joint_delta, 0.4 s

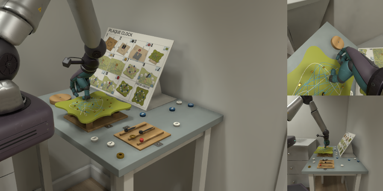R joints -9 46 7 103 -125 -29 65, 483 197 52, -2 -10 -99, 19 98 -10, 24, tips 17 20 108, 17 72 108, 6 46 63, -10 43 56, -22 42 51. Torso joints 712. Base. Camera -263 -646 507, 75 55 -37, 59 -81 2

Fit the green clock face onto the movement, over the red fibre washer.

R500500500502499499496484t501514494i502486495m500500500r500500500l501500501 B500500500
